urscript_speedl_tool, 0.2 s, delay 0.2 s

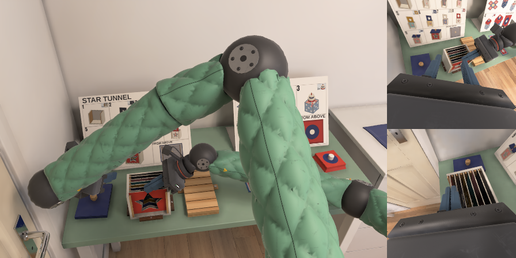R -141 780 699, -83 54 -11, -14 -1 99, 1. L -250 651 637, 31 56 77, 93 0 -37, 48. Base. Camera 1719, 0 61 79, 100 0 0

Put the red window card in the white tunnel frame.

speedl(in_tool([0.000, 0.000, 0.000, 0.00, 0.00, 0.00]), a=5) # right
rq_move(213) # right
speedl(in_tool([0.000, 0.000, 0.000, 0.00, 0.00, 0.00]), a=5) # left
rq_move(144) # left
set_base([0.000, 0.000, 0.00])
